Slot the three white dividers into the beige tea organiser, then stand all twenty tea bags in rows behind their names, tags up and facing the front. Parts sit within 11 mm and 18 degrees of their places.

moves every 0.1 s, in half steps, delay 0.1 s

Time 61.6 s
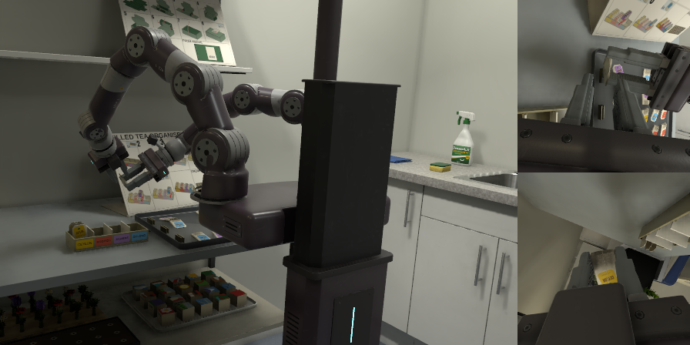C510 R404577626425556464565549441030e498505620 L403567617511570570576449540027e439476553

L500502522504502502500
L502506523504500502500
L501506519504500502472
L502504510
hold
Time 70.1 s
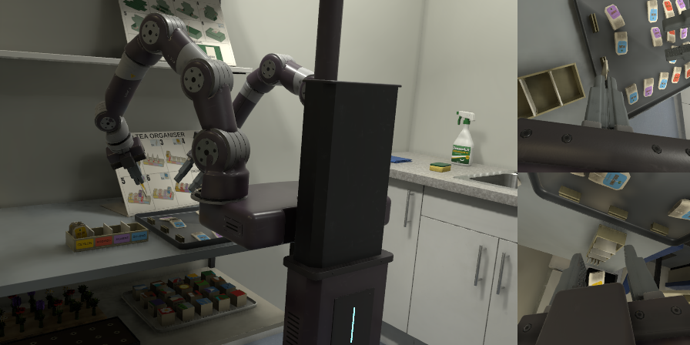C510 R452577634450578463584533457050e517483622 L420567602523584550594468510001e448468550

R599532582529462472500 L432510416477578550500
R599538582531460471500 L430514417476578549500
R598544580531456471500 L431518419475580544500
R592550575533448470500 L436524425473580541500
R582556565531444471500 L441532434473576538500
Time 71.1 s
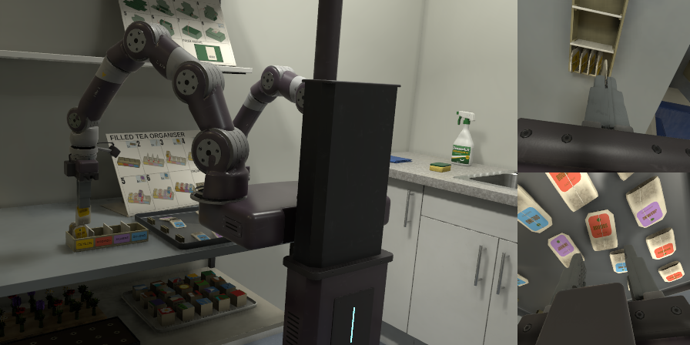C510 R488597663504599486596500529050e519491634 L391580572496600507559508419001e439473548

hold
R503510498 L502510499
R502524496 L502524499500500503500
R501542494 L502544499
R503550493 L503556498
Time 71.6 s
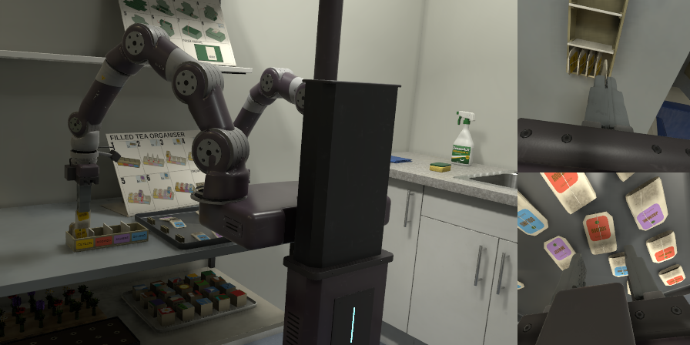C510 R488600663504599486596500529050e518492634 L391583572494600506559508419001e438475549

R504544495501500502500 L505558497
R504532495 L502548496
R505516497 L503528498
R503504498500500500477 L502512499501500502510
L504502499500500500507
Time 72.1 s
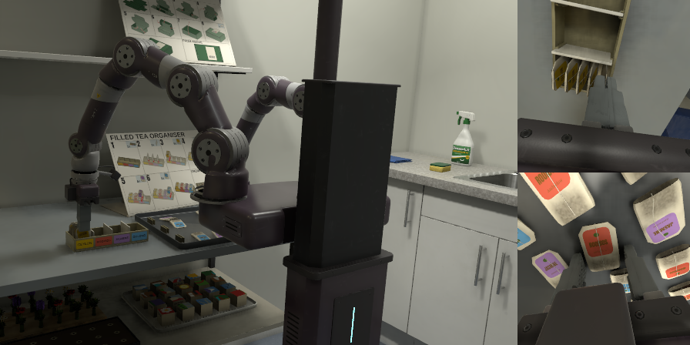C510 R489609662504599486596500529050e516498636 L392596571494600506559508419001e433482551

hold
hold
R502496499 L502498499
R500484497501498502500 L502496499
R497468495499492506500 L502490499
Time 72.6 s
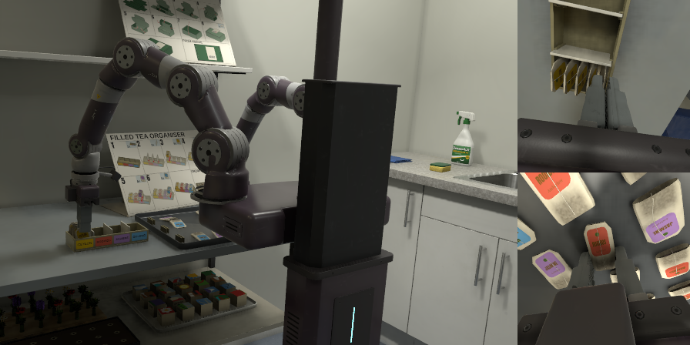C510 R489609662504599486596500529030e516498636 L392596571495600506559508419006e432482551

R482450488495474513500 L503470500502496499500
R467438481490454524500 L505450504503490498500
R453440472491436536500 L511440512509474491500
R442448465492426545500 L518444522514458485521
R431452460497420548500 L526454533518444477500
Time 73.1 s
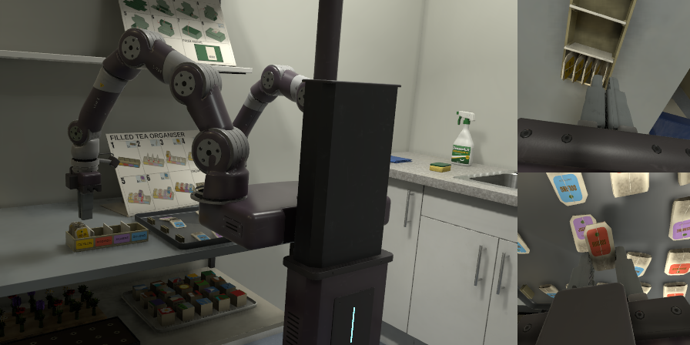C510 R480596657490598481577520561030e519490633 L393586573498599510569509428006e436477550

R423454456501420550500 L531460544520434473500
R417456455508422553500 L541462555523430470500
R415460452513424554500 L548460564523432467500
R415462452517426556500 L552460574524432464500
R417466451523428557500 L553460580524434461500
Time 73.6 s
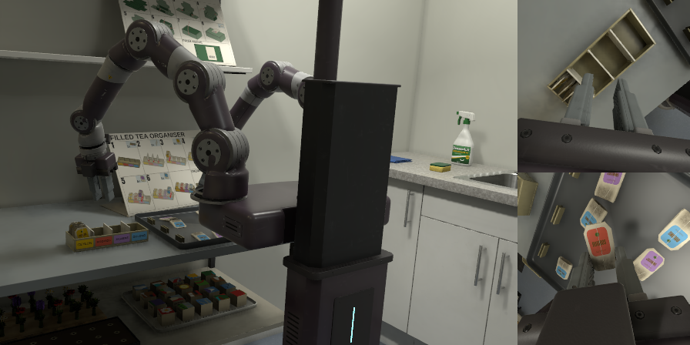C510 R461586648467590471514535593030e518488628 L401577584510596528596498473027e440472548

R417470455527432559500 L556462583523436460500
R419474457532434560500e482516485 L557466585523436457500
R424480458537438560500e479516488 L554474584522438455500
R432486462540444560500e484524487 L550480582521442453500e502504510
R442494470534454552500 L548492579516454457500e498508528
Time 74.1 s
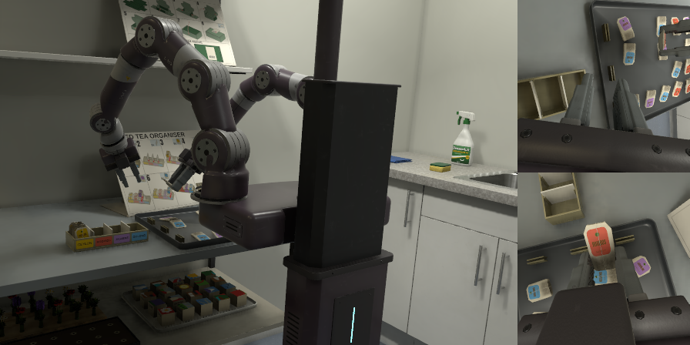C510 R438579635442574465442493581030e513491623 L417568608520581556586458530027e445470551

R454498473528468539500 L546502576512470465500e491516536
R471502483516482523500 L536508558510486479500
R487502492 L522510536506498491500
L513506515
hold
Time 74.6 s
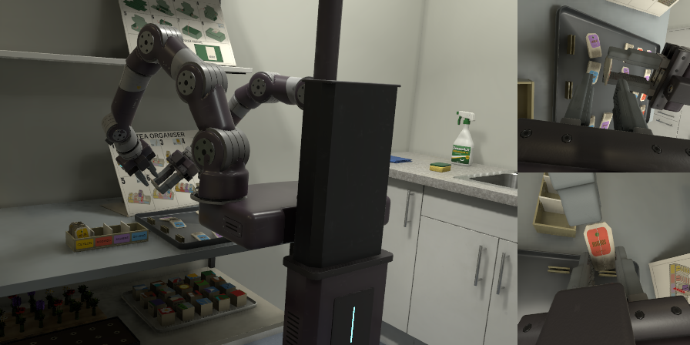C510 R429580631434566464431466564030e510496621 L425569622525571565568439540027e444473558

hold
hold
L501502509503500500500
L501506519504500502500
L502508520504498502500
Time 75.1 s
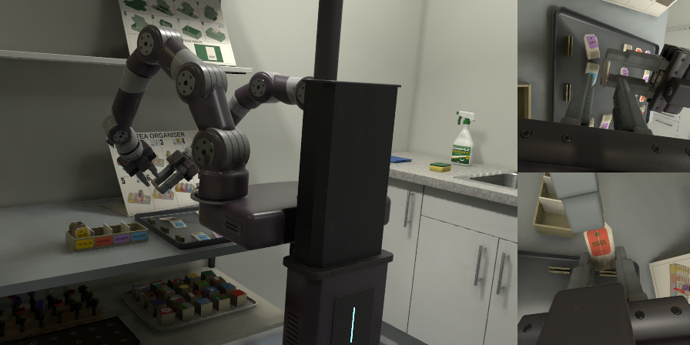C510 R429580631433565464432466565030e510496621 L426570623526570566568438539027e444474559

L503508518504498502472
L504504512
hold
hold
R500496497501498502519
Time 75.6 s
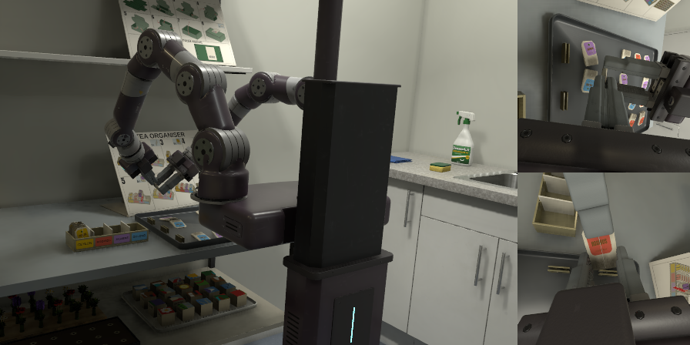C510 R429580631433566464432466565032e510496621 L426571627524569568569438538001e444476561

hold
hold
hold
R504496499 L502496496
R517490507498504497500 L497488485500502503500
R535482515496508491500 L490480475497508507500
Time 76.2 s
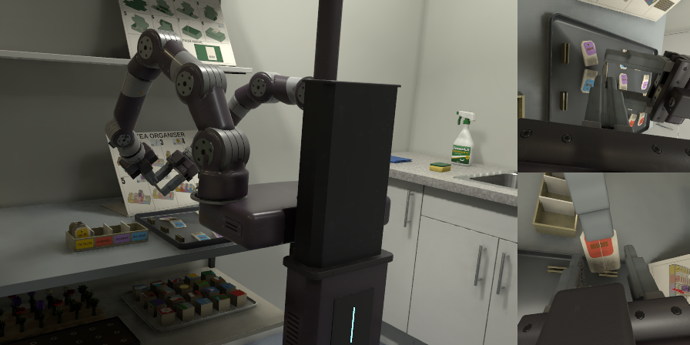C510 R429579631433565464431465564051e510496621 L426571627524569568569438538001e444476561

R563480527491520472500 L481478462494524519500
R589486540485536454500 L476482451490542531500
R609498548480550441500 L468490447487554541500
R623510553480560436500 L463498448483562546500
R631520558482568437500 L459502445482566547500
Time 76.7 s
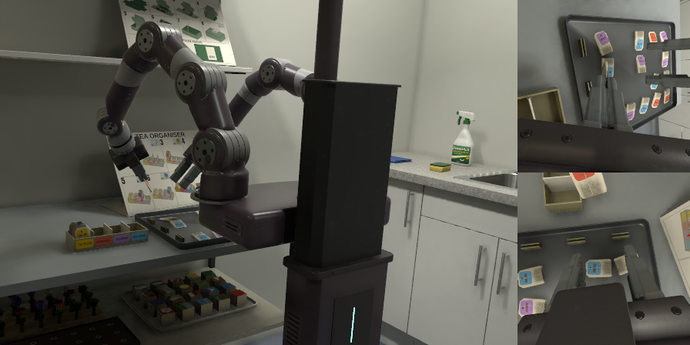C510 R446576639446579471443491582051e518485622 L420567617526578557588456520001e444472556

R637526560488572440500 L455506443480568545500
R639530559491576445500 L452508441481568543500
R638534557494582450500 L452510441480568541500
R631536555499584457500 L453516443477570540500
R624542552502586462500 L453520447476570539500
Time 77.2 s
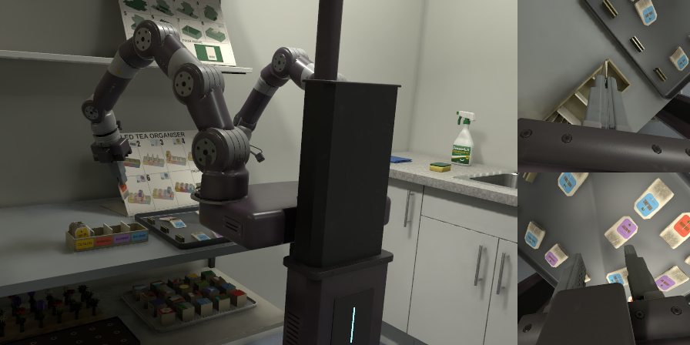C510 R481583653476596485509517598051e527478625 L407569602517594530594493467001e442472556

R611546547505588465500 L457524452476568536500
R596550540508584470500 L460530457478562535500
R571548528508566480500 L470538467483544524500
R549542517506544488500 L480538478489524515500
R526524509504524492500 L488524486496510508500
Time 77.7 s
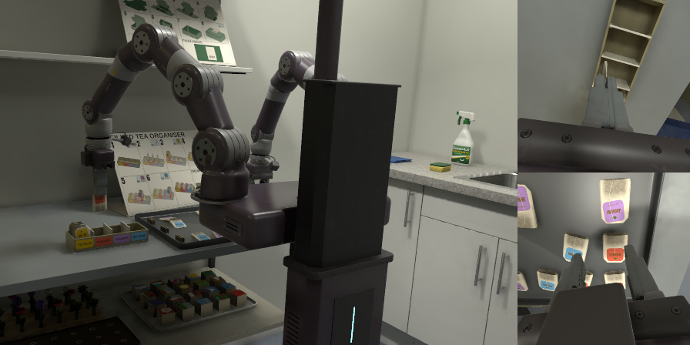C510 R507595663497600498574504567051e531480631 L396577591498600508563508423001e441474557

R510508503 L498508494498504504500
R502500499
hold
hold
hold
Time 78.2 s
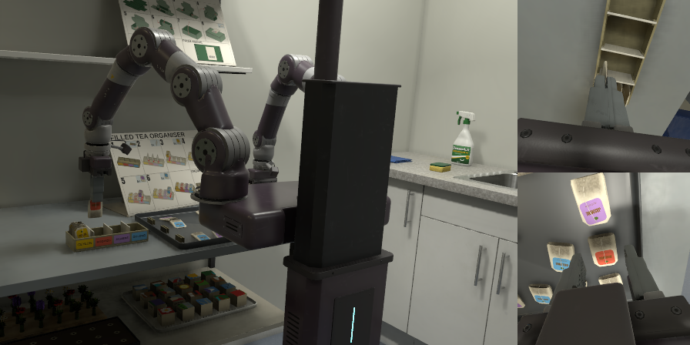C510 R510599664500600500581500559051e531482633 L394580590495600506559508419001e440475558

R500510500 L502510499
R500522500 L502524499
R499540498500502500500 L501544502
R499548498 L501558502
R500542500 L503560500
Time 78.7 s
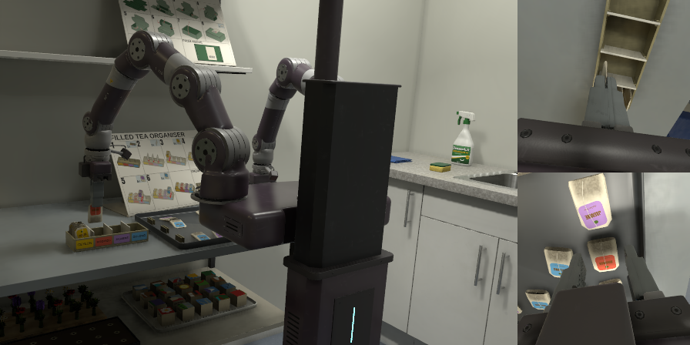C510 R510603664500600500581500558051e529486635 L394585590495600506559508419001e438478560

R500526500501500502500 L502550499
R502510499 L502530499503500500500
R503502498501500502477 L502514499503500500510
L502504499500500500507
hold
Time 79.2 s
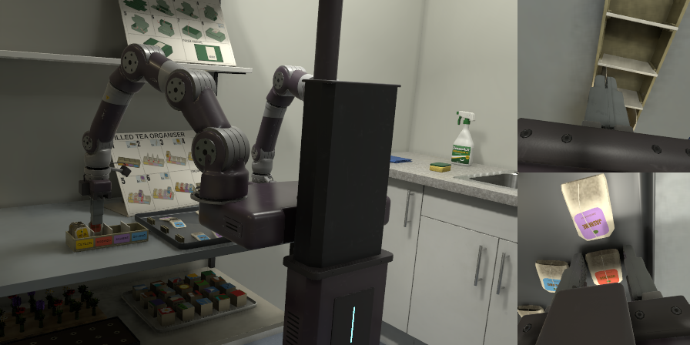C510 R510610665500600500581500558039e528490637 L394596590496600507559508420009e434485562

hold
R500496500
R498478497500502500500 L502494499
R490454492497508502500 L502488499
R470436482489526508500 L504460499502494499500
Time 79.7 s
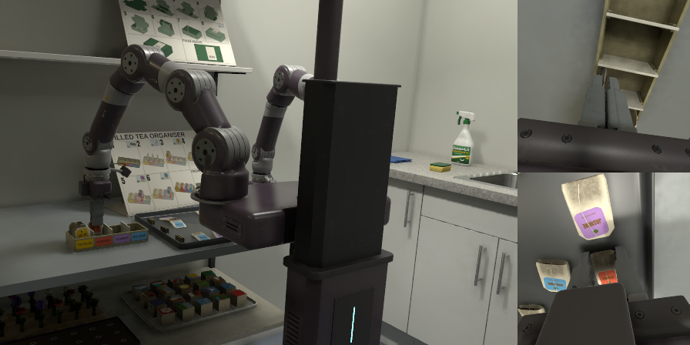C510 R509608664500600500582500558030e528489636 L394596590496600506559508419006e434485562

R447430469479546515500 L510434503505486494523
R422432455472558519500 L522430514513462484500
R404436447469560522500 L536442524518438473500
R394442442466558524500 L554450535521424463500
R388446441464554525500 L568450548522420458500
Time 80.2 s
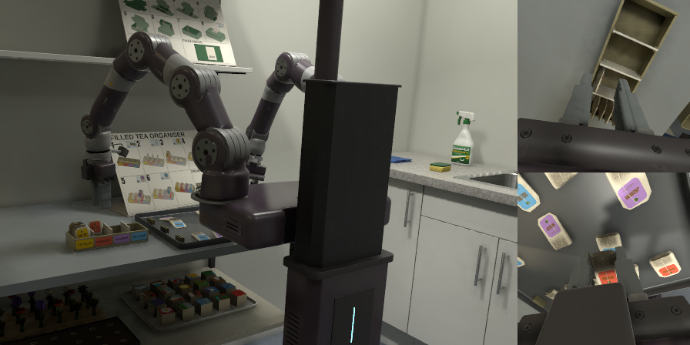C510 R494592656485598486596518520030e528480630 L398583593504599514578506438029e438477558

R387450443462554526500 L582448558524420454500
R387454443460554526500 L590448566523422452500
R387462443458556527500 L595452570522422448500
R392468446453558528500 L598456573520424445500
R404478453452554526500 L594466576519430443500
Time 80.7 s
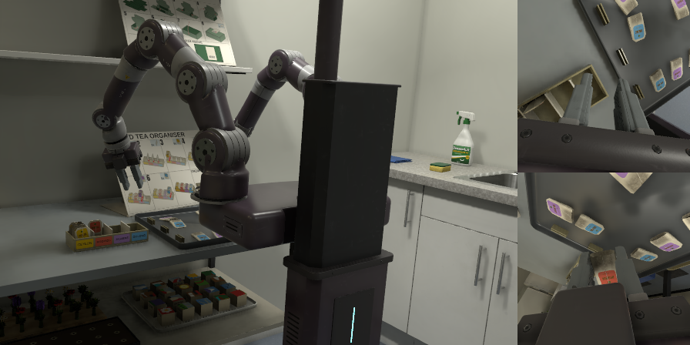C510 R464581642455585472587535465030e523480625 L419571607523588541597474502029e446470556

R420488463458548524500 L587478576515438445500
R447496476473530517500 L574496568510462459500
R474500487487512509500 L558510555507486475500
R489500495495504503500 L535510532505498489500
L514504512
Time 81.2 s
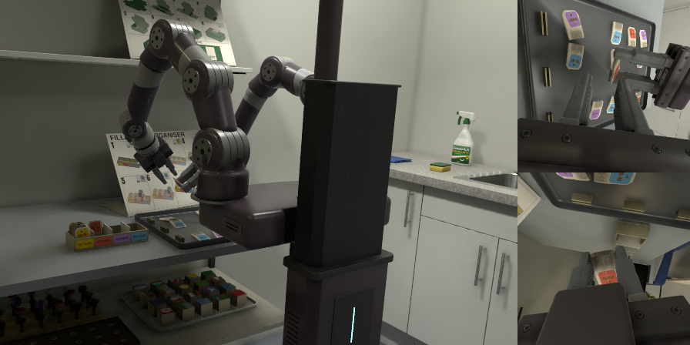C510 R446578634433567469564531429030e518485624 L440568625533572561571438535029e451471561

R500498497
L503498498
L503498500
L504502509503500500500
L506504515504498499500
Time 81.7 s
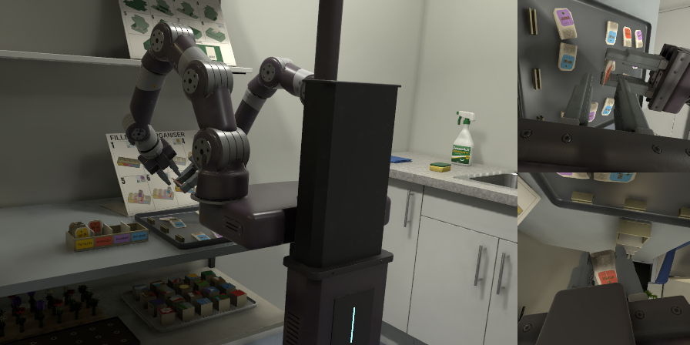C510 R445578634432567469563531429030e517485624 L441568626534571562570437534029e451472562

L508508519504498499500
L508508519506498501470
L505506511
hold
hold
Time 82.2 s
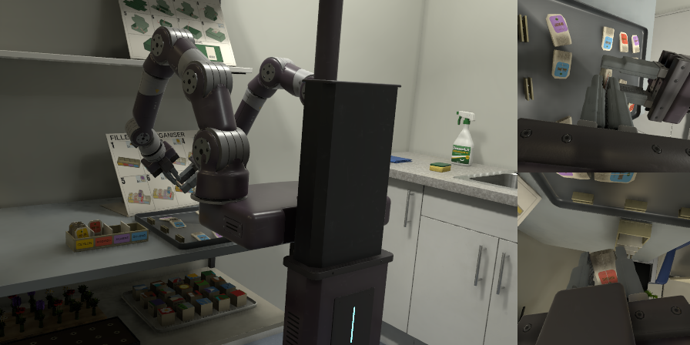C510 R445579634432567469563531429030e517485624 L443570631533569565569436533007e451474564

R500496497501500502518
L503500500
hold
hold
R504496499 L500496497
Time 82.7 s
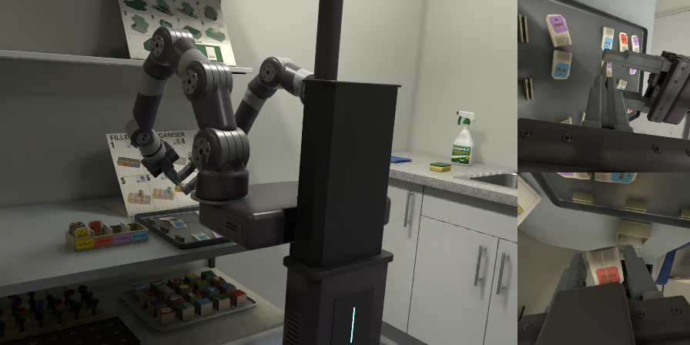C510 R445579634432567470563532429050e517485624 L443571631533569565569436533001e451474564

R516488506500498500500 L492488486500502503500
R534480510504496495500 L482480471499508508500
R559480515515484487500 L467478452496528525500
R582488516526468477500 L452484438493550542500
R599502516531456468500 L438492429488564552500
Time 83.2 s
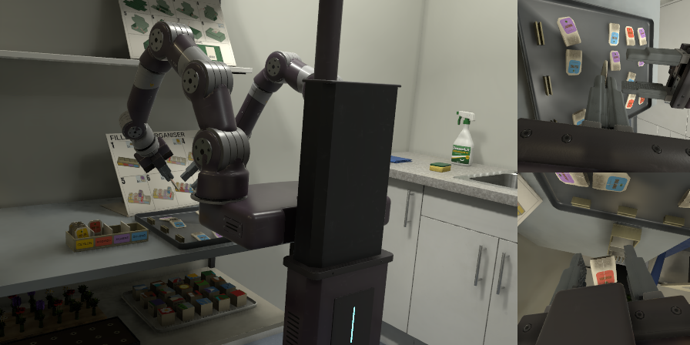C510 R452576636436570469567532433050e521481623 L439568625533572561577442527001e450471561

R611516515535452466500 L427502424486572556500
R618526515532450465500 L417508419483574556500
R620532514529450468500 L414514416480576555500
R618540512525450470500 L413518417478578552500
R617546511525448473500 L415520420476578549500
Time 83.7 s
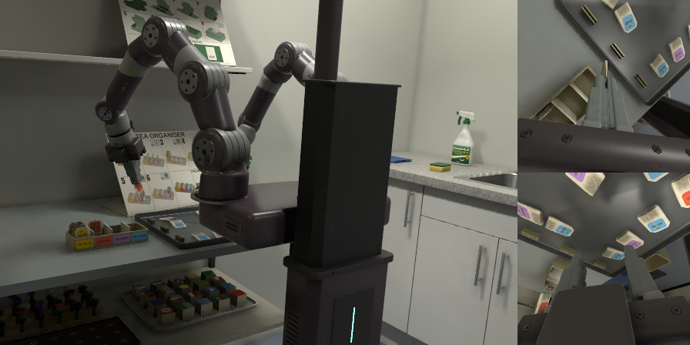C510 R483581640474593473596521480050e528474622 L417569604521593531594490468001e447469556

R609554509525442473500 L420526427474578547500
R595560507524442476500 L428532436474572543500
R568556503517454483500 L446540450480552531500
R543548499512470489500 L462542466487530519500
R522528497505486494500 L479528480
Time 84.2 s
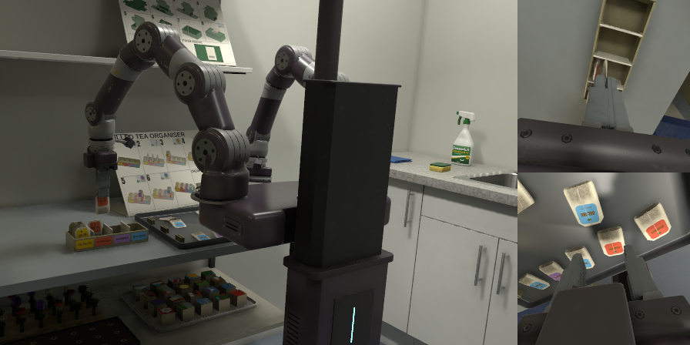C510 R506595641501599484596503526050e528476624 L398577589498600508561507421001e443473556

hold
R504500499
hold
hold
hold
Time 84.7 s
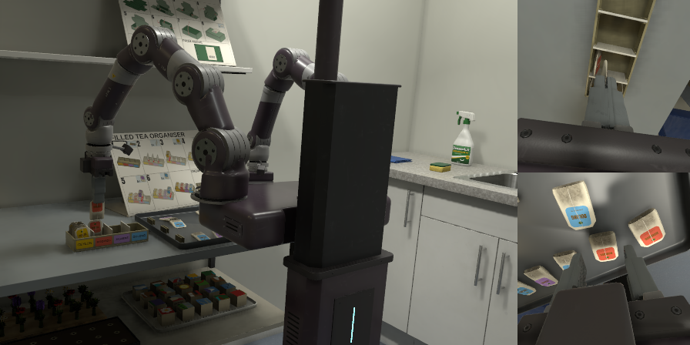C510 R508597641504599486595501530050e527478625 L396580587496600506559507420001e441474557

R500510497502498499500 L500512500
R502524496 L502526499501500502500
R503540493 L503544500
R503550493 L503556500
R503544493 L502556499
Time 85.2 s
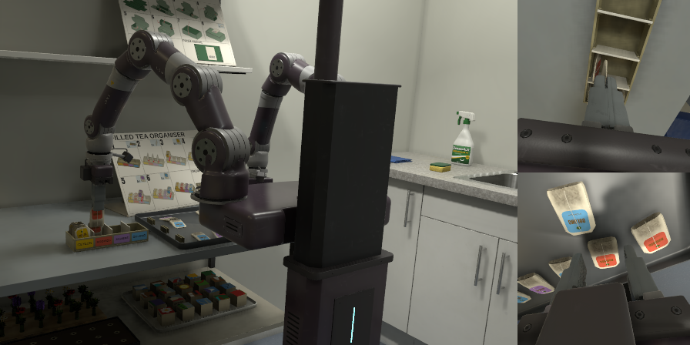C510 R508603640505599486595500531050e524482626 L396587587495600506559508420001e439477558

R502530496503498500500 L502546499
R503514498 L502528499
R503504498501500502478 L502512499501500502510
L503502498501500502507
hold
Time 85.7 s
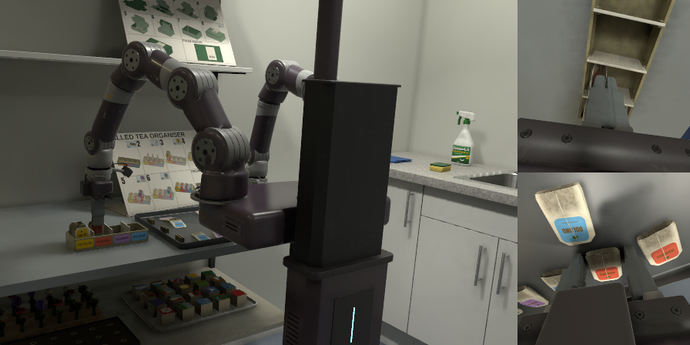C510 R508609640504599487595500531039e522487628 L396596587495600506559508420001e435484561

hold
hold
hold
R502496499
R499476498 L502496499
R492454496498506501500 L503488500
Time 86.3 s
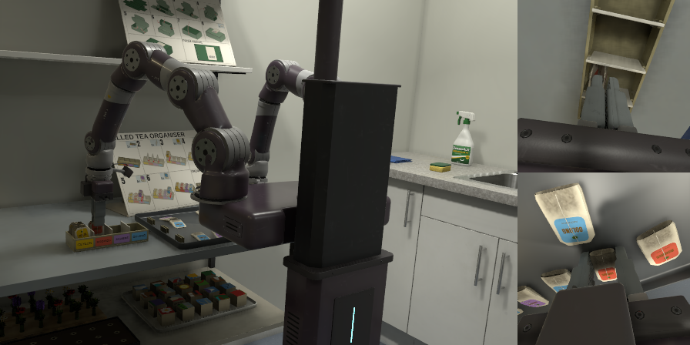C510 R508609640504599487595500531030e522487628 L396596587495600506559508420006e435483561

R473440490489522505500 L504460502500496497500
R450434481481538511500 L510432503503486493535
R425436477477548516500 L521430510510462483500
R410440473477550519500 L539444517515436470500
R401448470475548520500 L556452527517422461500
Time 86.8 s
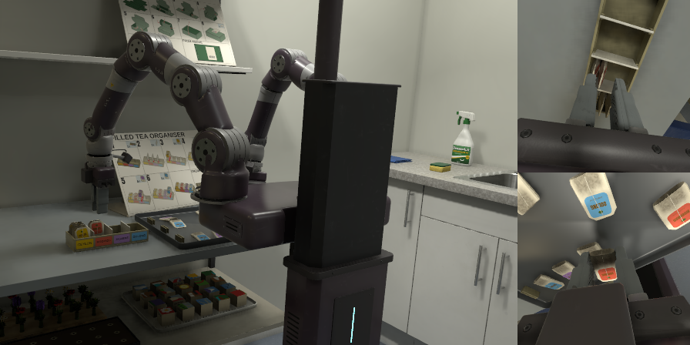C510 R498595637494597478599508508030e525478624 L398585588499600509569507428036e439477558

R398452469473544521500 L568454535519420457500
R398458469473544524500 L580454544519418457500
R395462469471544525500 L588454549518418453500
R395466469468546527500 L593456552516420450500
R395472469466548529500 L595462556517424447500
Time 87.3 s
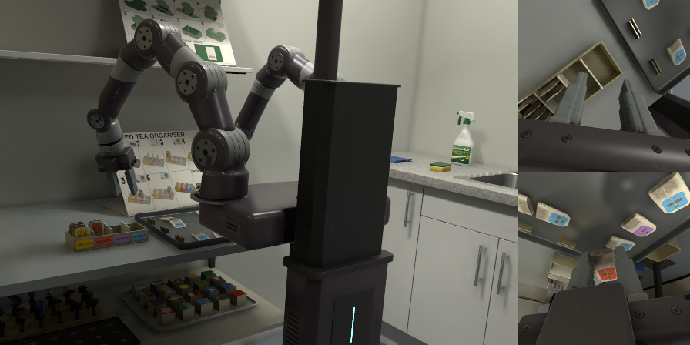C510 R471583630465587466591522464030e522478621 L416574597521592532598481491041e445471553

R404482472465548527500 L593472559514426444500
R421492475468542525500 L586482560511434446500
R449500482478526518500 L576500557507460458500
R474504491 L560512548504484475500
R490502497 L537512528
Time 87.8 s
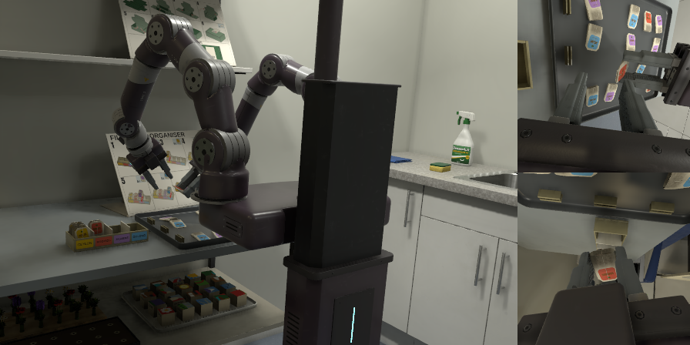C510 R449580623437568464566524429030e517484620 L438569612533576556571441538041e451468555

R499500498500502503500 L515504511502500496500
hold
hold
L505502507503500500500
L507506517504498499500
